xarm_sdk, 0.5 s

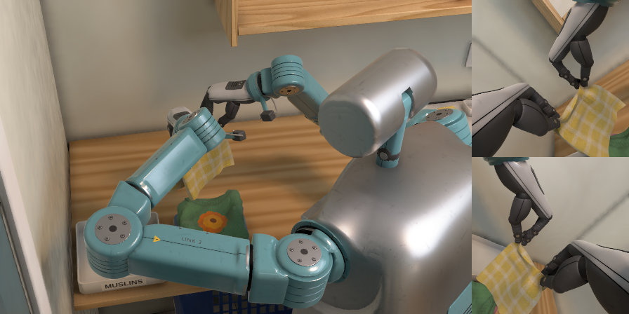R 504 -26 303, 29 12 -95, 87 38 31, 0, tips 16 38 125, 22 52 126, 8 52 125. L 505 75 303, 29 -12 -95, -88 37 -31, 0, tips 16 -40 124, 22 -51 126, 5 -41 120. Base. Camera -355 862 1234, 51 -57 -64, -74 -67 1
right.set_servo_cartesian([504.0, -26.1, 303.0, 161.9, 0.2, 113.3])
right.set_gripper_position(0)
right.move_thumb(15.8, 38.4, 124.8)
right.move_index(22.3, 51.7, 126.1)
right.move_middle(7.5, 51.6, 125.1)
left.set_servo_cartesian([504.8, 75.3, 303.1, -161.8, 0.1, -112.7])
left.set_gripper_position(0)
left.move_thumb(15.9, -40.1, 124.2)
left.move_index(22.0, -51.2, 126.0)
left.move_middle(4.8, -41.1, 120.4)
base.move(0.0, 0.0, 0.0)

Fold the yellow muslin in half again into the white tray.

right.set_servo_cartesian([505.3, -25.4, 302.8, 162.0, 0.2, 113.3])
right.move_thumb(19.8, 73.7, 106.6)
right.move_index(17.9, 26.8, 113.1)
right.move_middle(5.3, 40.4, 118.6)
left.set_servo_cartesian([506.6, 76.4, 302.9, -161.8, 0.1, -112.7])
left.move_thumb(19.2, -71.6, 107.0)
left.move_index(18.3, -26.3, 112.8)
left.move_middle(4.9, -39.4, 119.3)
base.move(0.2, 0.1, 0.0)
